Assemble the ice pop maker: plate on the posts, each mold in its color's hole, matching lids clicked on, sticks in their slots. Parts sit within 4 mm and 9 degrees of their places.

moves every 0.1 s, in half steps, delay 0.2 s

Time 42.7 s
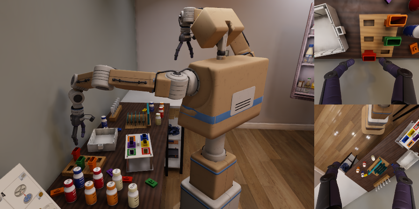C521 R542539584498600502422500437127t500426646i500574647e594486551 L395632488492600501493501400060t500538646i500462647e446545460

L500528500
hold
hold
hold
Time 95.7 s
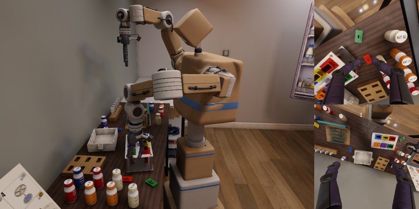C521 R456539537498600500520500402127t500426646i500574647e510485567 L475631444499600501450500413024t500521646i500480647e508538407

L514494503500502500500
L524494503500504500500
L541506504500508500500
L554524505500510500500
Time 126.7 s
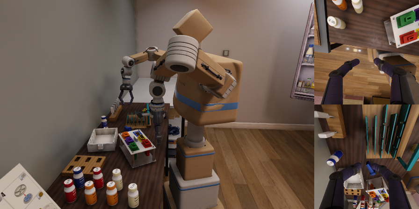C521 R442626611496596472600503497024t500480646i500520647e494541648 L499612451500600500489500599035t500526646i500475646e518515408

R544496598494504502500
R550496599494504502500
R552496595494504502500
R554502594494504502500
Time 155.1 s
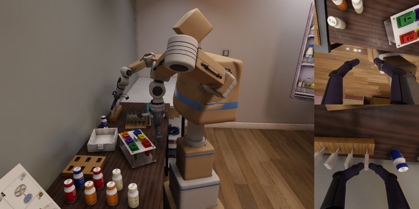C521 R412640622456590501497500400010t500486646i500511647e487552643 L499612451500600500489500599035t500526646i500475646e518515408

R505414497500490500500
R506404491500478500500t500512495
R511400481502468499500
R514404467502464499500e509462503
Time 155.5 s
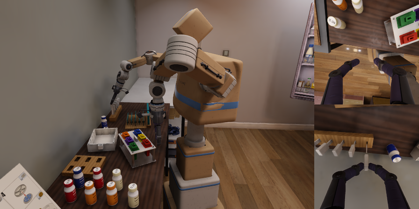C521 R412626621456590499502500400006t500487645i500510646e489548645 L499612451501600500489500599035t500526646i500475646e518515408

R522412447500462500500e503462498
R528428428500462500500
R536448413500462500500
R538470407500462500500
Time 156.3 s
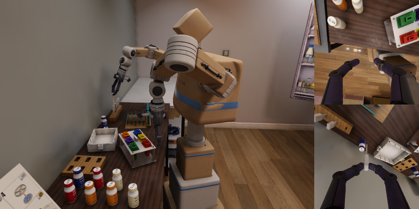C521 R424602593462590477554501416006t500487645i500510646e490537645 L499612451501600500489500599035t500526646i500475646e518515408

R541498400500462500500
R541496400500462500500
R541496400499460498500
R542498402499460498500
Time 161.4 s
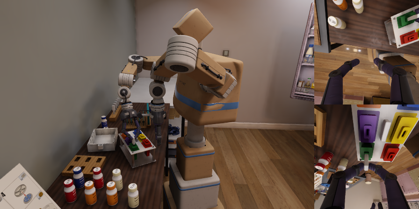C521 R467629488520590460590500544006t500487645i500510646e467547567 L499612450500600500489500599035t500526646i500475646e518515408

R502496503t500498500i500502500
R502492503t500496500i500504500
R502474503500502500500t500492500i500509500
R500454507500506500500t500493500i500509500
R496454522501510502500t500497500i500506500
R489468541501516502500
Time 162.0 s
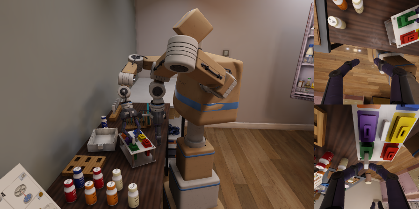C521 R467627488519590460590500543016t500482645i500514646e467545568 L499612450501600500489500599035t500526646i500475646e518515408

R483482560503524501500e489484558
R476488579504530499500e490484572
R470492592504534499500
R469496598504536499500
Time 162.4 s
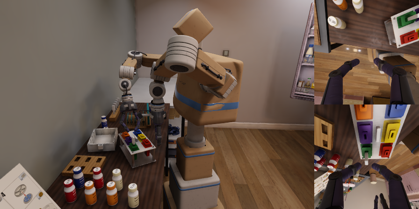C521 R464620495513590459595500532025t500479645i500520646e465541577 L499612450500600500489500599035t500526646i500475646e518515408

R468498599506538501500
R468500599506538501500
R467502602504538499500
R467502602504538499500
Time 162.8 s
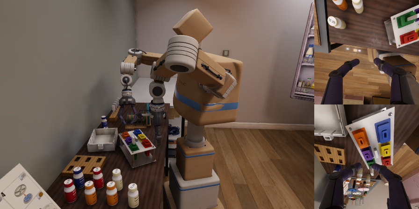C521 R457620515502591460600500506025t500479646i500520646e465539595 L499612451500600500489500599035t500526646i500475646e518515408

R467502602506538498500e520496569
R469500598506538498500e522492562
R468500596506538498500
R467500597504538499500
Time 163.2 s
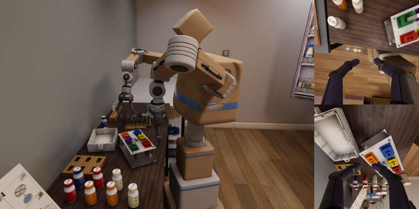C521 R449620537492593463597500478025t500479646i500520646e468539613 L499612451501600500489500599035t500526646i500475646e518515408

R467500597504538499500
R468500599505538497500
R468500599505538497500
R467502594505538497500
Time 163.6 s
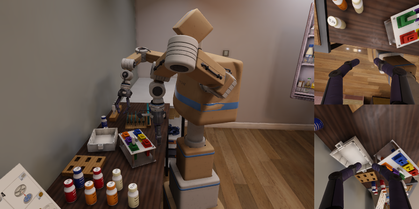C521 R441621558483594470587500452025t500479646i500520646e474540626 L499612451501600500489500599035t500526646i500475646e518515408

R467502594505538497500e523498530
R468500596503538498500
R467498597504540499500
R465500598505540497500
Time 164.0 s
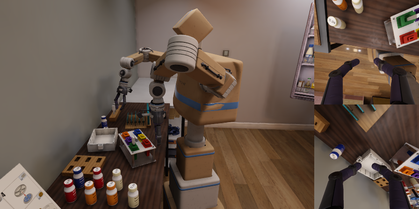C521 R433622579479595478571499429025t500479646i500520646e480541635 L499612451500600500489500599035t500526646i500475646e518515408

R466500596505538497500
R467500594503538498500
R467500597503540498500
R467502597502540496500
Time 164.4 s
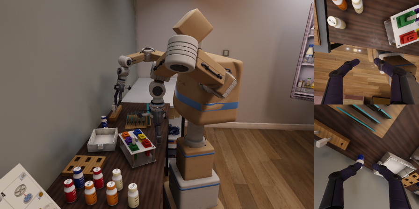C521 R425622600476596486548499412025t500479646i500520646e484541640 L499612451500600500489500599035t500526646i500475646e518515408

R468508592502538496500e484500484
R470516585502534496500
R473522574503532498500
R481530554503526498500
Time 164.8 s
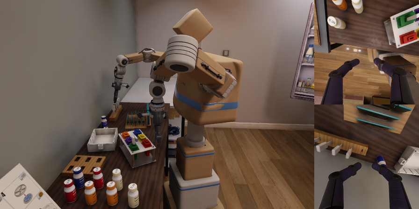C521 R418624621477597494521499402025t500479645i500520646e484542640 L499612451500600500489500599035t500526646i500475646e518515408

R488536532502520499500
R497536517503516501500
R501522504
R503506501
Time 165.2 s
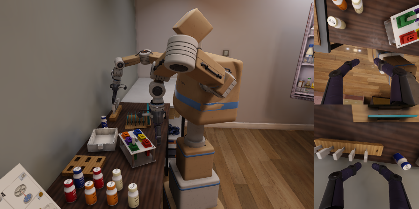C521 R413631634478598499501499400025t500479646i500520646e480546636 L499612451500600500489500599035t500526646i500475646e518515408

hold
hold
hold
hold
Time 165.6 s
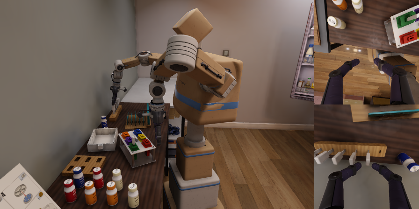C521 R412634635478598501497500400025t500479646i500520646e480548635 L499612451500600500489500599035t500526646i500475646e518515408

R504496495
R504494492
hold
hold
hold
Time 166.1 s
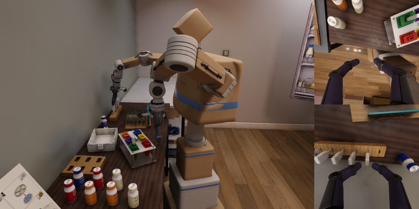C521 R412634634478598501498500400025t500479645i500520646e480548635 L499612451501600500489500599035t500526646i500475646e518515408

R502512496500502500500t500504500i500495500
R502526496
R501526497500502500500i500495500
R501514497t500504500i500495500
R502504496i500495500
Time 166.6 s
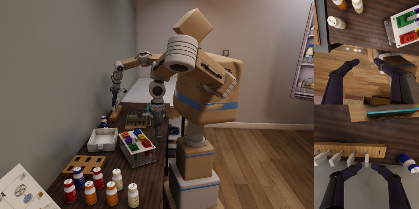C521 R412637634478598501497500400019t500482645i500517647e479549635 L499612451500600500489500599035t500526646i500475646e518515408

Rt500504500i500495500
Rt500504501i500495500
R504492499t500499500i500498499
R504466499t500504498i500492496
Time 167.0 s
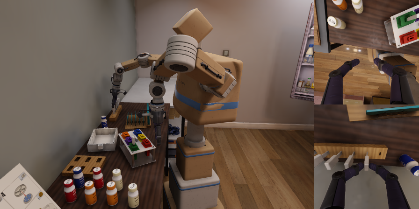C521 R412640633478598501496500400010t500486646i500512647e478551634 L499612451501600500489500599035t500526646i500475646e518515408

R503434498500498500500t500509495i500485492
R506408494500488500500t500513494i500482491
R509398489500478500500i500484493
R515394476500468500500i500484493
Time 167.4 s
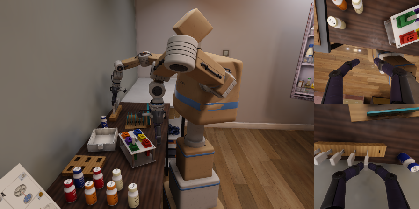C521 R412633634478598501497500400007t500487645i500510646e479547635 L499612451501600500489500599035t500526646i500475646e518515408

R523398458500462500500e510446501
R534412439502462499500i500483492e516444502
R542432423502462499500e516454502
R548456410501462497500e509472499
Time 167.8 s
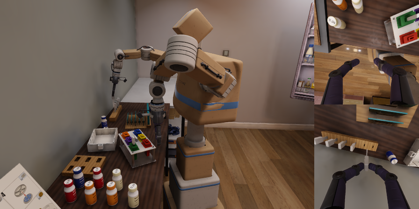C521 R414612629478597496518500402006t500488645i500510646e483537638 L499612451501600500489500599035t500526646i500475646e518515408

R552476402499462498500e505478497
R554490398499462498500e502478492
R554496398499462498500
R555498395499460498500
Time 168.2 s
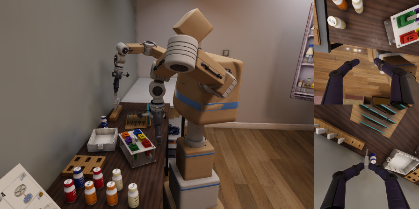C521 R424602611479597491544501410006t500488645i500510646e487529639 L499612451501600500489500599035t500526646i500475646e518515408

R557500394499460498500
R554500394500460500500
R553498397500462500500
R555498395499462498500e473482456
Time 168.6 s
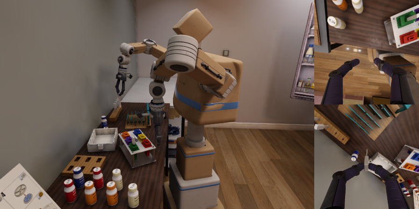C521 R435602590483598487567502426006t500488645i500510646e485527636 L499612451501600500489500599035t500526646i500475646e518515408

R555498395497462499500e471482450
R553498397497462499500e471482442
R554500398499460498500
R553500399499460498500
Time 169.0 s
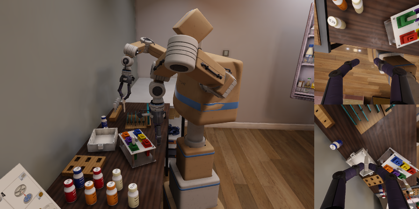C521 R446602568487598483585502447006t500488645i500510646e480523627 L499612451501600500489500599035t500526646i500475646e518515408

R553498399497462499500
R553498399498462501500
R554498398500462500500
R554498398500462500500
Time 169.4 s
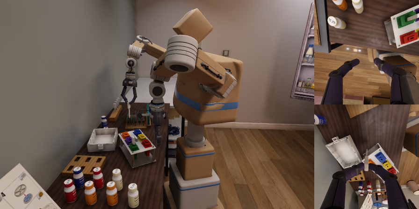C521 R457603547492598480596502473006t500488645i500510646e474520612 L499612451501600500489500599035t500526646i500475646e518515408

R553498399497462499500
R553498399497462499500
R552498402498462501500
R552502405498462501500
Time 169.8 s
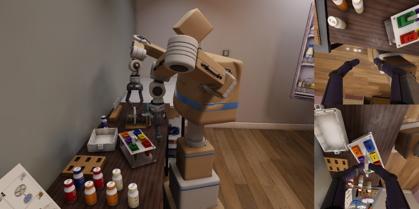C521 R468603525498598479600502501006t500488645i500510646e470519592 L499612451500600500489500599035t500526646i500475646e518515408

R548508410498464501500
R541514424498470501500
R531518443498478501500
R520526465497484499500
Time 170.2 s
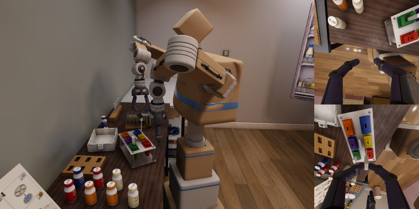C521 R479604504504598479596502529006t500488645i500510646e472520572 L499612450500600500489500599035t500526646i500475646e518515408

R512530482497488499500
R507518496498494501500
R504504502
hold
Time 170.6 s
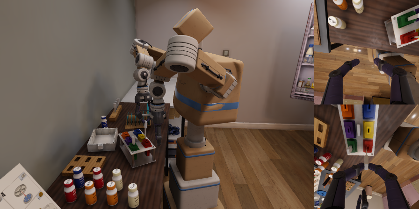C521 R484610495507598479591502542006t500488645i500510646e474524562 L499612450500600500489500599035t500526646i500475646e518515408

hold
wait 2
R501498504
R500500507
R500500507
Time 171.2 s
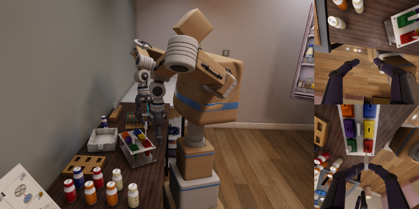C521 R484611495507598479591503542006t500488645i500510646e474524562 L499612450500600500489500599035t500526646i500475646e518515408

Ri500484493
hold
hold
R505498504502498496500
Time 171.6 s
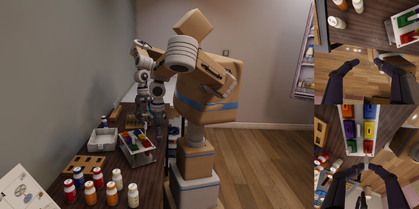C521 R483611495507598479591503542006t500488645i500510646e474525562 L499612450500600500489500599035t500526646i500475646e518515408

R506498506506498494500
R506500506504498495500
R504504502
R502510503
R502516503
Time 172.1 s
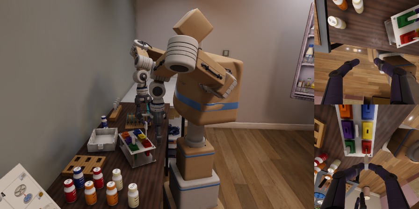C521 R484611496510598482590499543006t500488645i500510646e474525561 L499612450500600500489500599035t500526646i500475646e518515408

R502530503
R502544503
R502552503e497530488
R501552502
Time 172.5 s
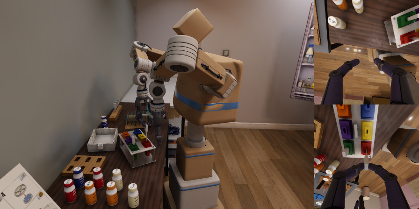C521 R484615496510598481590499544006t500488645i500510646e473528561 L499612450500600500489500599035t500526646i500475646e518515408

R501540502
R502526503500500500500
R502514503
R502506503
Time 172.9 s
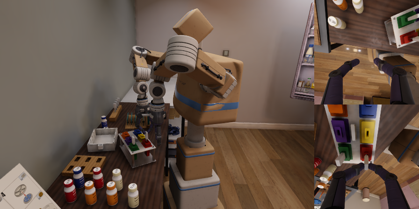C521 R484626496510598482590499544006t500488645i500510646e472534559 L499612450500600500489500599035t500526646i500475646e518515408

R502502503
hold
hold
R502498503t500506498i500492497
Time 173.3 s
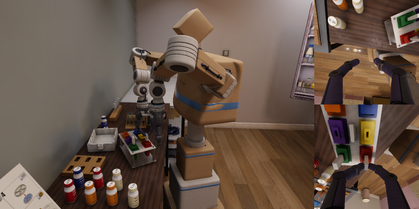C521 R484629496510598482590499544006t500488645i500510646e472536558 L499612450500600500489500599035t500526646i500475646e518515408

R502496503t500500501i500499500
Rt500498500i500502500
R501494502t500496500i500504500
R503480501t500493500i500508500
R504464502t500493500i500508500
R502460503t500497500
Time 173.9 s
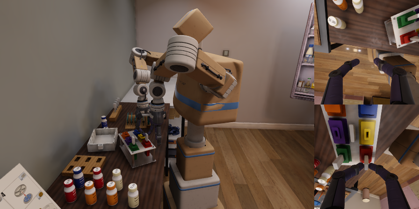C521 R484628496510598482590499544011t500485645i500512646e472535558 L499612450501600500489500599035t500526646i500475646e518515408

R502466503t500499500
R502478503
hold
hold
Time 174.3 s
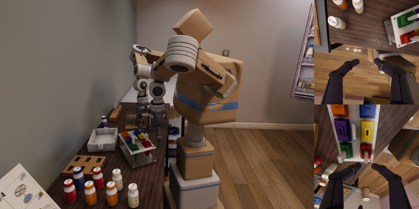C521 R484621496510598482590499544025t500479646i500520646e473531559 L499612450500600500489500599035t500526646i500475646e518515408

hold
B499496505
B496485517
B493471532
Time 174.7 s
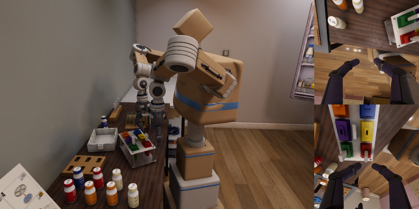C521 R484620496510598482590499544025t500479646i500520646e473530560 L499612450500600500489500599035t500526646i500475646e518515408

B491461542
R502496511 B491462541
B493473531
B496488514
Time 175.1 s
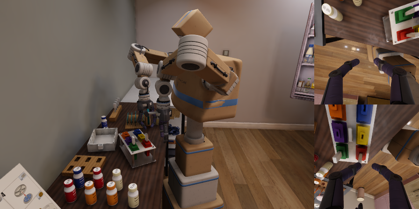C521 R487620503512598483585499552025t500479646i500520646e470530564 L507612459500600500480500598035t500526646i500475646e527514417

L502502484501500502500
hold
hold
L502496511
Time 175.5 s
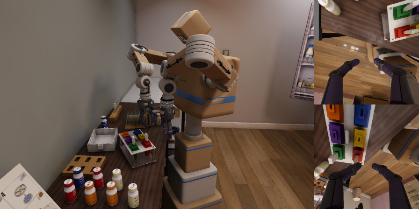C521 R489620504513598483583498555025t500479646i500520646e469531566 L509613461500600500476500597035t500526646i500475646e534515422

hold
hold
hold
hold
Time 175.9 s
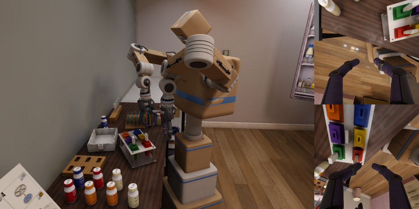C521 R489620505513598483583499555025t500479646i500520646e469530566 L509612462500600500476500597035t500526646i500475646e534515422

hold
R500498507
R495498518500506500500
R488498529500512500500
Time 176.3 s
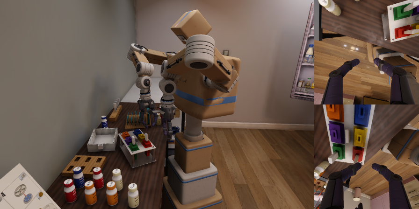C521 R489620504513598483583499555025t500479646i500520646e469530566 L509613461500600500476500597035t500526646i500475646e534515422

R480498549500518500500
R469500569500526500500
R462500586500532500500
R457500597500536500500
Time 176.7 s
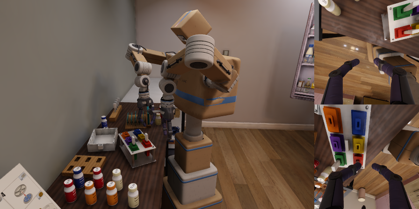C521 R485620512511598482589499546025t500479646i500520646e466531572 L509613461500600500476500597035t500526646i500475646e534515422

R456500602500540500500
R456502602500540500500e483498600
R456502600501540502500
R454500601501540502500
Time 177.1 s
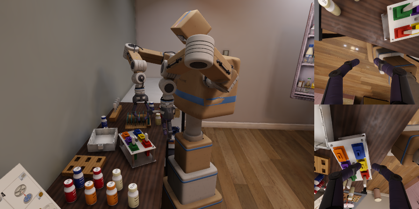C521 R475621532506598479598499521025t500479646i500520646e458531592 L509612462500600500476500597035t500526646i500475646e534515422

R454500601502540499500
R454500601502538499500
R454500601501538502500
R456500600501540502500e528508595
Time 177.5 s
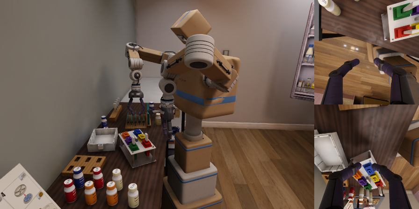C521 R465621553499598478600499491025t500479646i500520646e458532614 L509612462500600500476500597035t500526646i500475646e534515422

R456500600500540500500e536506589
R453500599500540500500
R454500596501538502500
R457502597503538501500
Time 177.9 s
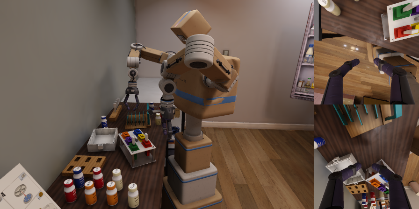C521 R454622574493598479593499463025t500479646i500520646e464533636 L509612462500600500476500597035t500526646i500475646e534515422

R455500598503540501500
R456500595501540502500
R457500597501540502500
R455500598503540501500
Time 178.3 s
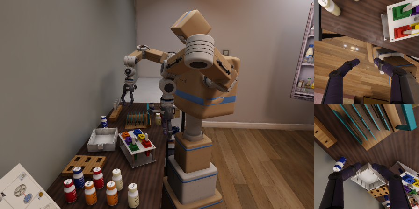C521 R444623594487598482579499438025t500479646i500520646e473538652 L509612462500600500476500597035t500526646i500475646e534515422

R454500596503540501500
R454500596501540502500e522508519
R456498595501538502500e516504513
R454498596501540502500e510504508
